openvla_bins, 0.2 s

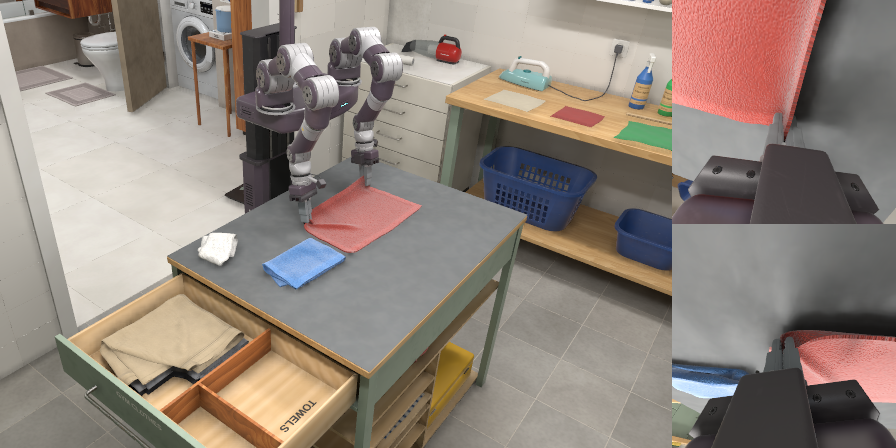R -100 -20 2006, 9 94 34, 51 -34 79, 5. L 113 -158 2249, 6 95 32, -78 -16 60, 7. Base. Camera 1911, 4 -85 -52

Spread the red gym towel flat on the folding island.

124 127 131 138 127 135 19 122 126 132 139 126 132 1 128 128 128
